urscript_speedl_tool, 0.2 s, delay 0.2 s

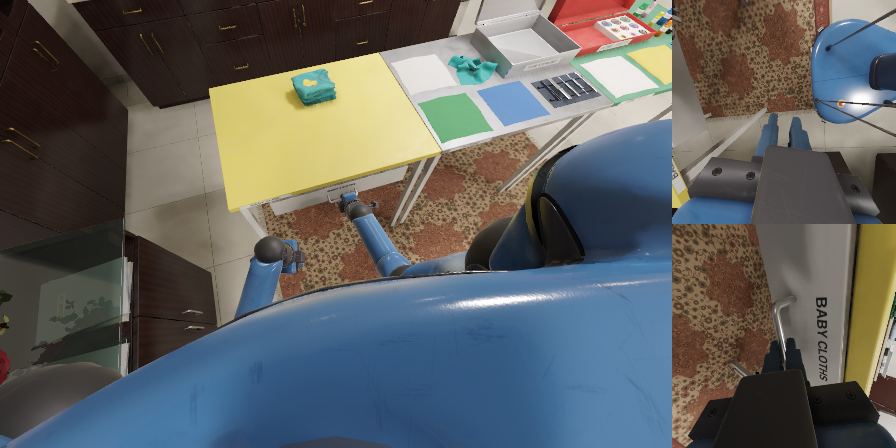R 29 906 535, -23 68 70, -22 -73 64, 10. L -129 800 234, 16 97 17, -1 18 -98, 19. Base. Camera 1637, 0 91 42, 100 1 0

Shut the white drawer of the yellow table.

speedl(in_tool([-0.001, 0.013, 0.014, 0.00, 0.00, 0.00]), a=5) # right
rq_move(255) # right
speedl(in_tool([0.000, 0.000, 0.000, 0.00, 0.00, 0.00]), a=5) # left
rq_move(203) # left
set_base([0.000, 0.000, 0.00])
